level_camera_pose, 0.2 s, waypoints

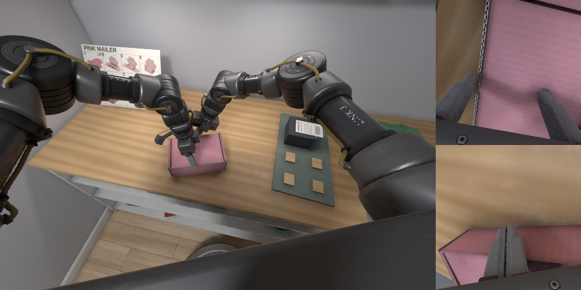R -95 586 502, -43 90 0, 90 42 12, 0. L -97 559 373, 15 99 -6, -13 8 99, 76. Head -10 53. Camera 647, 0 80 60, 100 0 0
R476646375457590500590542512000 L476640343515599494487508599076 E500500

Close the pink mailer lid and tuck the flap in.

R488630377459591500590541512007 L476640343515599493488509599076 E502500
